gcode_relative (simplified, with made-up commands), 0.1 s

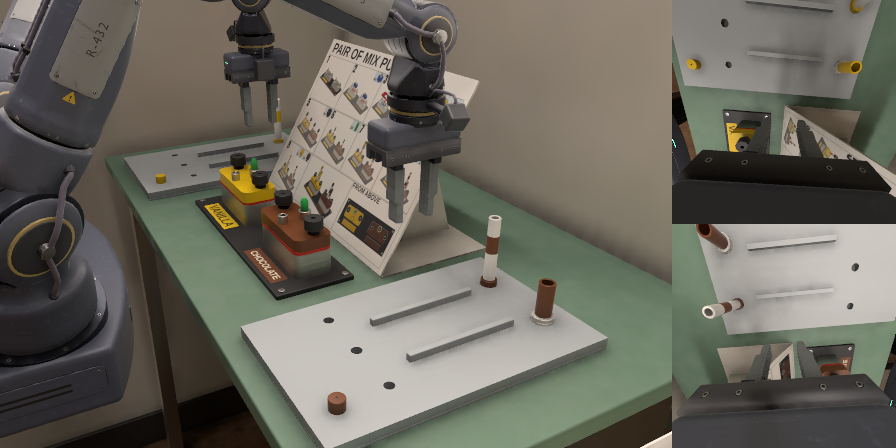R 519 -251 106, 0 1 -100, -100 0 0, 36. L 498 222 117, 0 -1 -100, 100 0 0, 36. Base. Camera 83 -877 439, 42 80 -42, 88 -47 -1

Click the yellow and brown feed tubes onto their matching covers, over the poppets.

T1 G91 G1 X11.4 Y-19.6 Z-2.0
T2 G91 G1 X11.6 Y15.7 Z-0.6
